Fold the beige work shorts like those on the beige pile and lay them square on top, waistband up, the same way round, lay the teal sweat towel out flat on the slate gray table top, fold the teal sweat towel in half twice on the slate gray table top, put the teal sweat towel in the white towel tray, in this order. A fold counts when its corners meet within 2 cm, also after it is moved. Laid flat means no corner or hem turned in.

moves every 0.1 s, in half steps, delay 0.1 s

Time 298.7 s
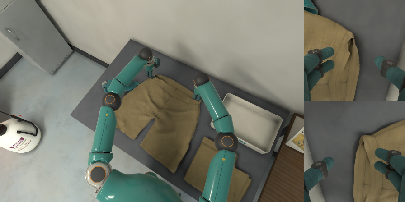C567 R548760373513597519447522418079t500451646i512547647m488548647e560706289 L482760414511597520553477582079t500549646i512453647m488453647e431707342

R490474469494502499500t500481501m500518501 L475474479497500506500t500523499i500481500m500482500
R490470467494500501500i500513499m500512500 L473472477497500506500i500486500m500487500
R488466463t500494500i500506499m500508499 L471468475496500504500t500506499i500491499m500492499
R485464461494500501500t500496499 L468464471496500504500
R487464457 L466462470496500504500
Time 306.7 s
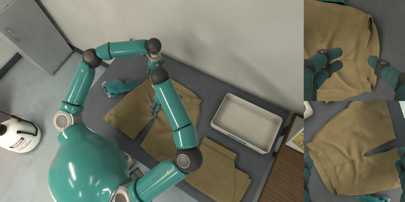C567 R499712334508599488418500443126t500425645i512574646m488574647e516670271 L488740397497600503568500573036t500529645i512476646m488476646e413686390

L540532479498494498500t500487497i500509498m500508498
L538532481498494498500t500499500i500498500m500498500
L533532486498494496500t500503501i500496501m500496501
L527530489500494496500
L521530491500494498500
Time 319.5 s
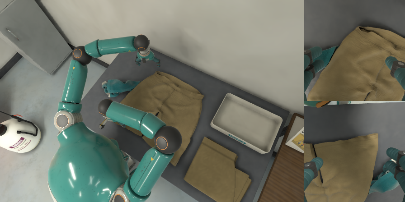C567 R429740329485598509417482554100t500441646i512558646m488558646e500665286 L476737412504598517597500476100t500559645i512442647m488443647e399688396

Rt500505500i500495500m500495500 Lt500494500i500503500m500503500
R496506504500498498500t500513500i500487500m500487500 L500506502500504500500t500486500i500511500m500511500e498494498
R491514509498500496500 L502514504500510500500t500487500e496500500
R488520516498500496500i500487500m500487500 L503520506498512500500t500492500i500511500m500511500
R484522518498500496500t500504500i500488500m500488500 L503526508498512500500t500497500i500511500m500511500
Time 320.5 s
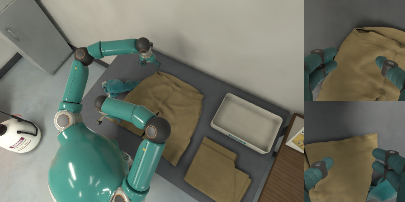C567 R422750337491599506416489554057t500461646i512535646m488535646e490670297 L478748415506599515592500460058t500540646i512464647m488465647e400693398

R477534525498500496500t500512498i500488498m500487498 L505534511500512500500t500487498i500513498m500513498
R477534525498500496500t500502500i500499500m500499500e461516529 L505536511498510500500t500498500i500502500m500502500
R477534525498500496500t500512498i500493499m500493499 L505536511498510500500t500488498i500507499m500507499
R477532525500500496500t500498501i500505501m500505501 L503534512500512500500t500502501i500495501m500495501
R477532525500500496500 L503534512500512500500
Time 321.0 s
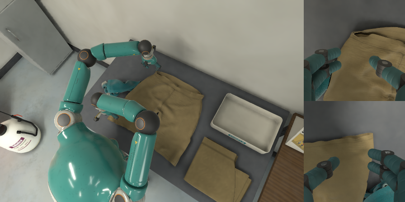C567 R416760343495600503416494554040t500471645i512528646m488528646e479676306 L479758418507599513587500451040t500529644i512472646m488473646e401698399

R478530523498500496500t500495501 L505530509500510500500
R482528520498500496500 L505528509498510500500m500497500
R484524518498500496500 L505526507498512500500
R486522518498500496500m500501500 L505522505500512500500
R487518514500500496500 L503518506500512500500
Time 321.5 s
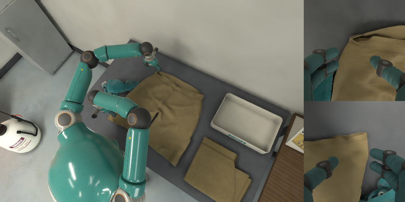C567 R411766349498600501416498554049t500466646i512532646m488532647e472681310 L481765420508599511582500442049t500534646i512467647m488467647e402702399

R491512509500498496500 L501514506500510500500
R495506505 L500508504500506500500
hold
hold
R498508500e494500501 L497508494496498500500
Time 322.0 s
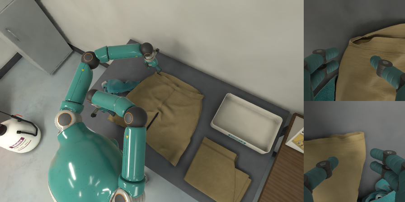C567 R410769350500600500415500553049t500466646i512532646m488533647e468684312 L481768421509599511578500438050t500534646i512467647m488467647e403704399

R498518502e492504503 L495518491494498503500
R496526502 L491528489495498505500
R496528502 L490532487495496505500
R496532500 L490538487495496505500
R498534500 L492536487494496503500
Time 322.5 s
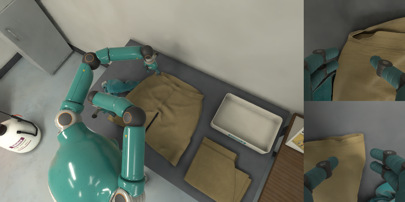C567 R409775351500600500415500553050t500466646i512532646m488533647e467686313 L479774419505600506580500440050t500534646i512467647m488467647e403706400

R498532500 L493532491494496503500
R496526500 L495530495495498505500
R498524500 L500526502496496504500
R500522500e490506503 L505520507498496502500
R500518500 L510518513498496500500
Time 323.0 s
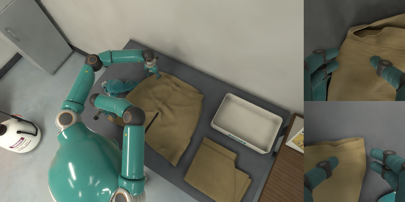C567 R408783351500600500415500553050t500466646i512532646m488533647e466691315 L478782417502600502582500443050t500534646i512467647m488467647e404710400

R498516500 L512518517496496500500
R498516500 L512514517496494502500
R500514500 L512512515
R500510500 L509512511500498500500
R500508500 L505510509
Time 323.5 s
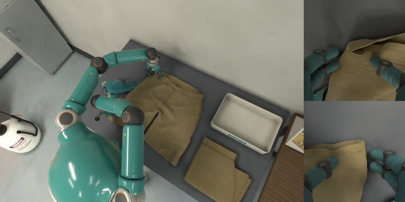C567 R408787351500600500415500553050t500466646i512532646m488533647e464693316 L481787422500600499584499446050t500534646i512467647m488467647e411715398

R500508500 L505508505
R500508500 L507506505
R500506500 L507506505
R500504500
R500504500 L500506502
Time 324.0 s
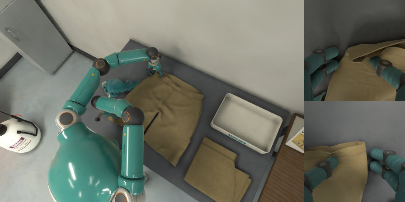C567 R408789351500600500415500553049t500466646i512532646m488533647e464694316 L483788423501600499584499446049t500533645i512467647m488467647e413716397

hold
Lt500502500
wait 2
Le510484497
L502506500i500499500e513472492
Le513476492
Le511474491
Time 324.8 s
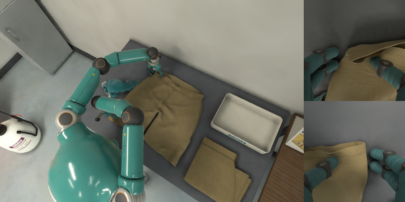C567 R408789351500600500415500553049t500466645i512532646m488533647e464694316 L483788423501600500584499446050t500534645i512467647m488467647e414712396

Lt500502501e517474490
Le517478490
Le513478488
Le515480488
L496498500
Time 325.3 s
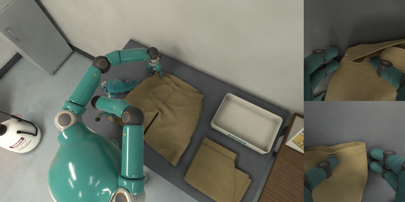C567 R408789351500600500415500553049t500466645i512533646m488533647e464695316 L483788423501600500584499446050t500534645i512467647m488467647e417707394

L492488501
L488478501t500502501
L488470499t500499500
L490474499
L492480501
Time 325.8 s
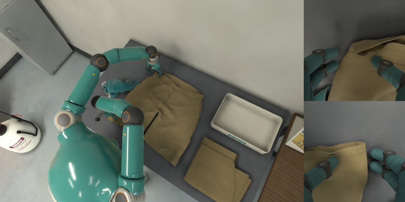C567 R408789351500600500415500553049t500466645i512533646m488533647e464694316 L481784423501600500584499446052t500536646i512467647m488467647e415702394

L496490504
L501498508
L506502513
L508502519
Ri500501500 L510504519
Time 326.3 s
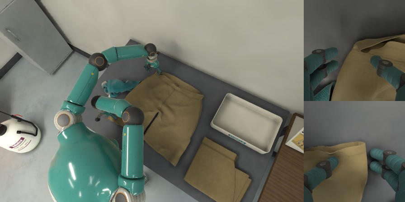C567 R408789351500600500415500553049t500466645i512533646m488533647e464694316 L480781425501600500584499446051t500534646i512467647m488467647e416702393

L508504517
L508504515
L508506513
L507510511e521512491
L507514509e521514491
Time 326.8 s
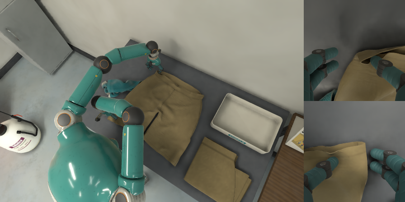C567 R408789351500600500415500553050t500466645i512533646m488533647e464694316 L482782429501600500584499446051t500534646i512467647m488467647e419706392

L507508507500500500500e515512492
hold
hold
L499490492502500500500
L498480486504500498500
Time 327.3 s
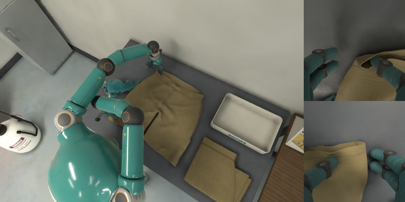C567 R408789351500600500415500553050t500466645i512533646m488533647e464694316 L484784431500600500584499446051t500534646i512467647m488467647e423708391

L498476482504500498500
L496480480504500498500
L493490479504500500500
L491504479
L492512481502500500500
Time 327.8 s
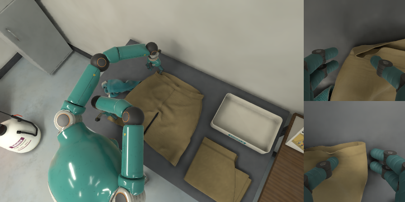C567 R408789351500600500415500553050t500466645i512533646m488533647e464694316 L483779426502600503584500446051t500534646i512467647m488467647e417699392

L492514485502500498500
L495514491
L498518496
L500520498
L500520500
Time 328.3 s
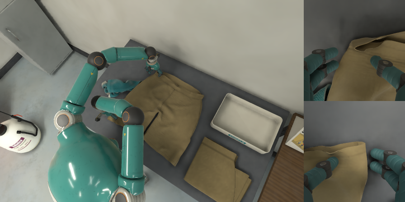C567 R408789351500600500415500553050t500466645i512533646m488533647e464694316 L481783422503600505584500446051t500534646i512467647m488467647e415697393

Rt500499500 L500520500
L500520500
L500516500
L500512500
L500510500
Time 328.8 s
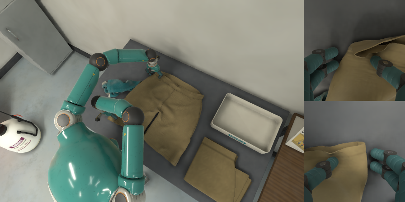C567 R408789351500600500415500553050t500466645i512533646m488533647e464694316 L481788422503600504584500446050t500534646i512467647m488467647e415700393

Lt500501500
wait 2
Rt500504500i500495500m500495500 Lt500496500i500505500m500505500
Rt500505500
Rm500495500 Li500505500
Rt500505500i500495500m500495500 Lt500496500i500505500m500505500
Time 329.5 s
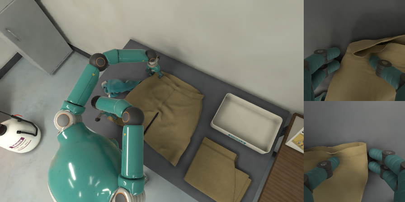C567 R408789351500600500415500553043t500469645i512530646m488529647e464694316 L482788422504600504584499446044t500531645i512471647m488470646e416700393

Rt500505500i500495500m500495500 Lt500496500i500505500m500505500
Ri500495500m500495500 Lt500496500i500505500
Rt500505500i500495500m500495500 Lt500496500i500505500m500505500
Rt500505500i500495500m500495500 Lt500496500i500505500m500505500
Ri500495500m500495500 Lt500496500i500505500
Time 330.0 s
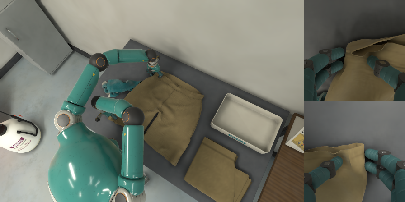C567 R408789351500600500415500553031t500474645i512523646m488522647e464694316 L482788422504600504584499446034t500528645i512478647m488476646e416700393

Rt500504500i500495500m500495500 Lt500499500i500505500m500504500
Rt500504500i500495500m500495500 Lt500501500i500505500m500504500
Rt500504500i500495500m500495500 Li500505500m500504500
Rt500504500i500495500m500495500 Li500505500m500504500
Rt500504500i500495500m500495500 Lt500501501i500505500m500504500
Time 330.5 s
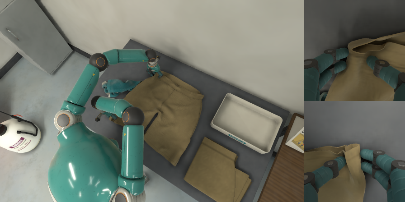C567 R408789351500600500415500553020t500479645i512516646m488516647e464694316 L482788422504600504584499446029t500528645i512484647m488481646e415700393

Rt500504500i500495500m500495500 Li500505500m500504500
Rt500504500i500495500m500495500 Li500505500m500504500
Rt500504500i500495500m500494500 Li500506499m500505500
Rt500505500i500495500m500494500 Li500506499m500505500
Rt500505500i500495500m500493499 Li500505500m500505500
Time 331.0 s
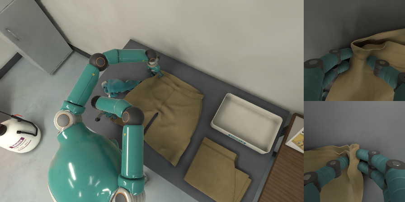C567 R408789351500600500415500553010t500482646i512509647m488510648e464694316 L481788422504600504584499446022t500528645i512491646m488486647e415700393

Rt500506500i500495500m500493499 Li500505500m500505500
Rt500501500i500494500m500492499 Li500504500m500505500
Rt500500499i500494500 Li500505500m500505500
Rt500503499i500496499m500495499 Li500505500m500505500
Rt500515494i500491495m500490494 Lm500505500
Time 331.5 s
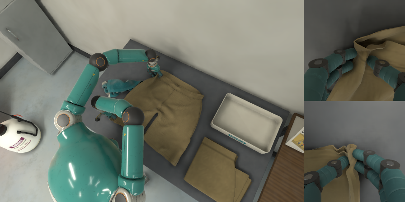C567 R408788351500600500415500553005t500482646i512504647m488505648e464694316 L481788422504600504584499446017t500528645i512497647m488492647e415700393

Rt500527488i500484491m500482490 Lm500506500
Rt500533481i500478486m500477486 Lm500506500
Rt500531482 Lt500495499i500505498m500504498
Lt500482494i500513493m500512493
Lt500471488i500521487m500519488
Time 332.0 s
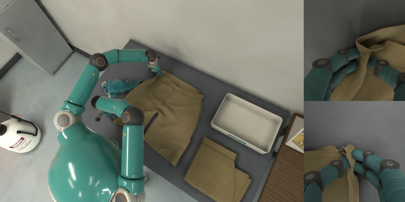C567 R408789351500600500415500553000t500487645i512503646m488503646e464694316 L482788422504600504584499446011t500527645i512501646m488499646e415700393

Lt500471487i500520487m500520488
hold
hold
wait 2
R502492498503502506500 L500498500504500500500
R507482495508502513500 L504490498507500495500
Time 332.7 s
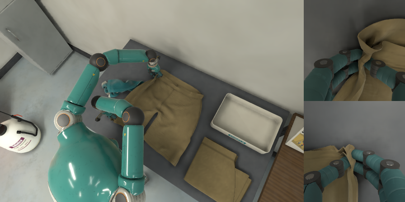C567 R408789351500600500415500553000t500487645i512503646m488503646e464694316 L481788422503600504584499446000t500521643i512504644m488502644e416701393

R511472493510500515500 L507480495507500493500
R511464491508500515500 L509472493507500493500
R511458491508500515500e544466479 L509468493507500493500e488478499
R515456490508500513500 L511468493507500495500e486482500
R515456490508500513500 L513466490507500495500e492480497
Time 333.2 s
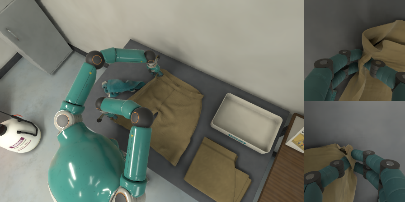C567 R411779349486599509417484553000t500487645i512503646m488503646e478685311 L483782421509599512584498446000t500520643i512504644m488502644e412694393

R517456488508500515500 L513466490507500493500e493472493
R517458488510500515500 L513470490507500493500e495474493
R517458488510502513500 L513472490507500493500
R518460486507502511500 L515472490507500493500
R522464483505500511500 L515476490505500493500
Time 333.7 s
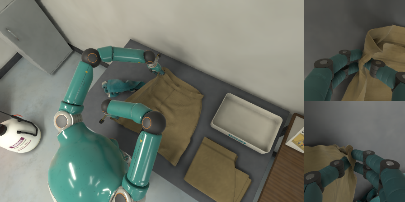C567 R415767346474595517420469552000t500488645i512503646m488503646e491678302 L487773418516597519584497445000t500520643i512504644m488502644e410687391

R526462481505500511500 L519476488505500493500
R528460479505500511500 L521476488505500493500
R530460478507500511500 L520476486505502495500
R530462478507500511500 L520478486504502496500
R528466479505498511500 L520480486503500494500
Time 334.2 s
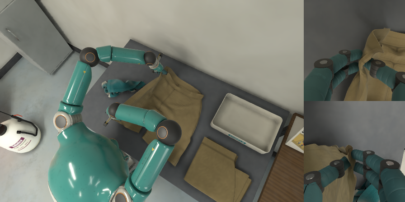C567 R422756341464590524425457549000t500488645i512503646m488503646e505675291 L492766414521595523583495444000t500520643i512504644m488502644e411683389

R526470481505498509500 L517484488505500493500
R520476484505500509500e532498462 L513486490505500493500
R515482488505502509500 L511488493503502494500
R507490493505500507500 L506494497
L502498500502500498500
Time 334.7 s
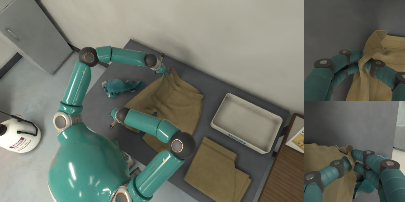C567 R428749336456585529429447547000t500488645i512503646m488503646e514676281 L496762412526593526582493443000t500521643i512504644m488502644e411681388

R500500500
hold
hold
hold
R507492495500500502500 L506496497502500498500
R515482488500500504500 L509492495505500495500
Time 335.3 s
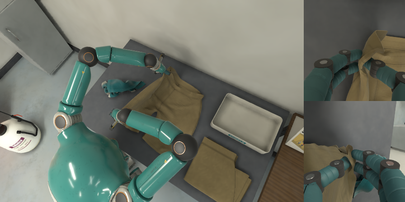C567 R428749336455585529429447546000t500488645i512503646m488503646e514676281 L496762411527592527582493443000t500521643i512504644m488502644e411680388

R520472484502500504500 L513486490507500495500e500496498
R524468481502500504500 L515484490505500495500
R528466479503500506500 L517484490505500495500
R532464478503500506500 L521482488507500493500
R533464476502500504500 L520480486507500493500
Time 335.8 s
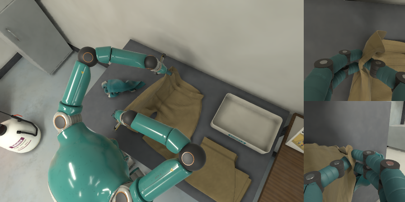C567 R434742332452582531431443545000t500488645i512503646m488503646e521677271 L500758409531590531582492443000t500521643i512504644m488503644e412679386

R533466474502498504500 L521482488505500495500
R531470476503498506500e524508445 L521486488505500495500
R533478476 L523488487507500493500
R533482476500500502500 L523490487
R531486476 L523492487502502498500
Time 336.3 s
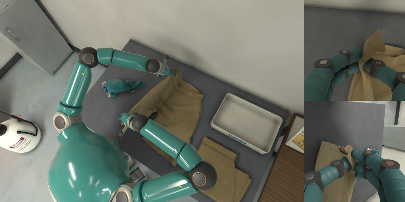C567 R443733326449579533433439543000t500488645i512503646m488503646e528679256 L506753405536586536581491442000t500521643i512504644m488503644e415676383

R533488474 L523494487502502498500
R535490474 L523496487502500496500
R537492474 L526496485502500496500
R537494474 L527496487502500496500
R537494474 L527496487
